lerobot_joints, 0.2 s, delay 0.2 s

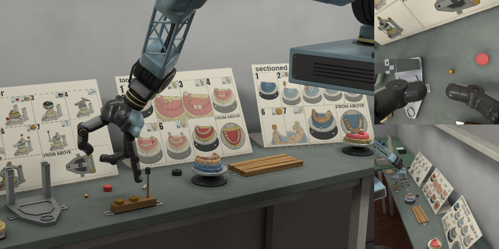R joints -80 75 -53 115 -42 -46 -123, 629 433 115, 46 35 -82, -37 -76 -53, 24, tips 0 -25 158, 30 125 157, 0 22 160, -30 125 157. Torso joints 711. Camera -631 1381 600, 68 -69 -25, -71 -70 1
{"j1.pos": -80.4, "j2.pos": 74.6, "j3.pos": -52.6, "j4.pos": 115.4, "j5.pos": -41.5, "j6.pos": -46.1, "j7.pos": -123.1, "grip.pos": 16, "thumb_x.pos": 0.0, "thumb_y.pos": -24.7, "thumb_z.pos": 158.0, "index_x.pos": 30.3, "index_y.pos": 124.7, "index_z.pos": 156.9, "middle_x.pos": 0.0, "middle_y.pos": 22.2, "middle_z.pos": 160.1, "ring_x.pos": -30.3, "ring_y.pos": 125.0, "ring_z.pos": 156.7, "t1.pos": 711.2}

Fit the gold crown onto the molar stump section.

{"j1.pos": -73.0, "j2.pos": 66.8, "j3.pos": -44.9, "j4.pos": 109.5, "j5.pos": -60.5, "j6.pos": -34.7, "j7.pos": -100.3, "grip.pos": 16, "thumb_x.pos": 0.0, "thumb_y.pos": -24.7, "thumb_z.pos": 158.1, "index_x.pos": 30.3, "index_y.pos": 124.4, "index_z.pos": 157.6, "middle_x.pos": 0.0, "middle_y.pos": 22.3, "middle_z.pos": 160.1, "ring_x.pos": -30.3, "ring_y.pos": 125.2, "ring_z.pos": 156.9, "t1.pos": 711.2}
